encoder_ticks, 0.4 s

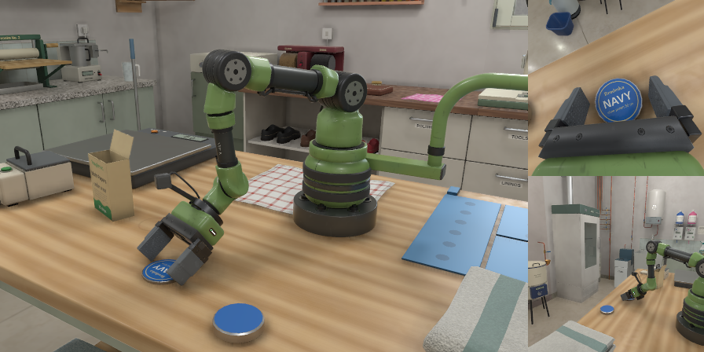R joints 29 73 115 152 73 -21, 354 -172 883, 76 -29 -58, -36 -93 0, 94. Camera 874 310 1271, -83 -46 -32, -48 87 0
2378,2875,3359,3777,2884,1803,94

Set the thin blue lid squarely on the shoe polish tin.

2378,2876,3358,3777,2884,1803,72
